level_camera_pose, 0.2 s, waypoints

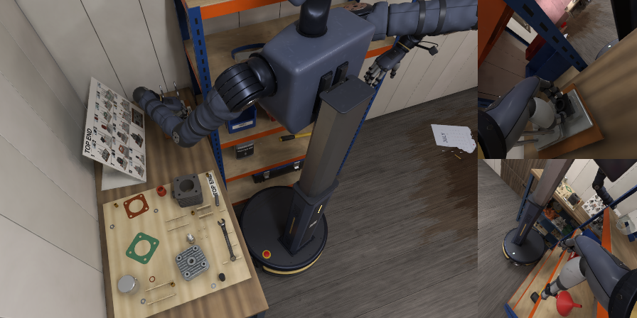R 565 893 969, 0 100 0, -87 0 -49, 96, tips 15 -12 123, 21 106 124, 4 106 125, -13 107 122, -28 104 102. L -321 1051 929, -1 99 12, -94 3 -34, 28, tips 14 -25 124, 24 -73 126, 6 -65 123, -10 -43 56, -22 -41 51. Base. Camera 1135, -3 83 55, 100 4 0
R641723492500600500413500451096t500500500i500500500m500500500r500500500l500500500 L420763482499599512406503466028t500500500i500500500m500500500r500500500l500500500 B500500500

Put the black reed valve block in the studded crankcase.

L420763482499599512406503466014t503483496i499511498m500504499l501501501
